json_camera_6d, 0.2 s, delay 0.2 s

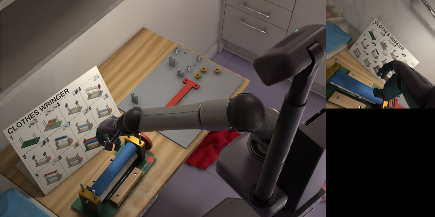R -180 122 1578, 1 62 79, -81 -45 36, 34, tips 15 21 125, 24 70 126, 6 70 126, -10 40 66, -21 39 60. Base. Camera 1534, 0 -63 -78
{"arm": {"position": [-0.180, 0.122, 1.578], "rotation": [-0.580, 0.644, -0.499, -0.815, -0.452, 0.364], "gripper": 0.034, "thumb": [0.015, 0.021, 0.125], "index": [0.024, 0.070, 0.126], "middle": [0.006, 0.070, 0.126], "ring": [-0.010, 0.040, 0.066], "little": [-0.021, 0.039, 0.060]}, "base": [0.000, 0.000, 0.000]}

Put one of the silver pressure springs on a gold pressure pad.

{"arm": {"position": [-0.122, 0.050, 1.655], "rotation": [-0.606, 0.629, -0.486, -0.795, -0.472, 0.381], "gripper": 0.014, "thumb": [0.015, 0.030, 0.123], "index": [0.023, 0.064, 0.124], "middle": [0.006, 0.065, 0.124], "ring": [-0.009, 0.040, 0.066], "little": [-0.020, 0.039, 0.060]}, "base": [0.000, 0.000, 0.000]}
